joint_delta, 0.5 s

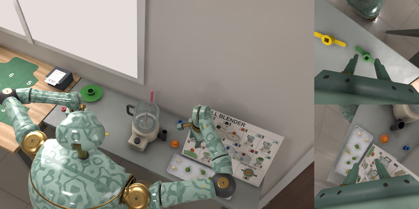R joints 135 64 -109 107 -114 120 -134, 463 -342 199, 0 0 -100, 71 70 0, 48. L joints 109 68 -107 132 115 -96 114, 387 277 35, 0 -1 -100, -36 93 -1, 48. Torso joints 253. Base. Camera -243 -409 1318, 58 22 -78, 42 -91 5

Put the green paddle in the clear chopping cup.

L481495496497475515498460 B500500500
